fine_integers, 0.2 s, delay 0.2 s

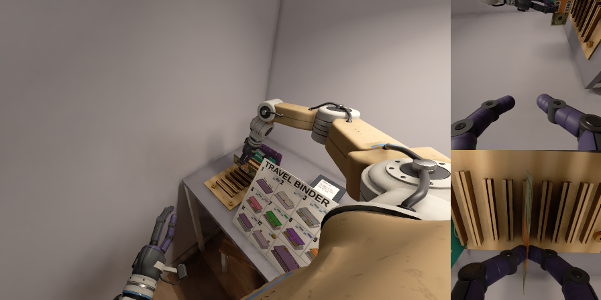R 470 -508 115, 28 1 -96, 0 100 1, 0, tips 0 -5 144, 0 6 146. L 368 -106 229, 66 -75 0, 0 0 -100, 24, tips 0 20 146, 0 -20 146. Base. Head -40 39. Camera 81 -58 668, 59 -50 -63, -65 -76 0
47029,-50844,11519,1,28621,90,0,0,-487,14428,0,604,14580,36813,-10569,22933,-6762,18031,-18038,2392,0,2047,14606,0,-2005,14636,0,0,0,-7013,6811

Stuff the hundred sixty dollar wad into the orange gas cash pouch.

47542,-47641,21001,216,27178,1514,0,0,2294,12537,0,-3566,11233,36840,-10547,22916,-6770,18035,-18033,2398,0,2054,14612,0,-2040,14647,11,-3,0,-6991,6810
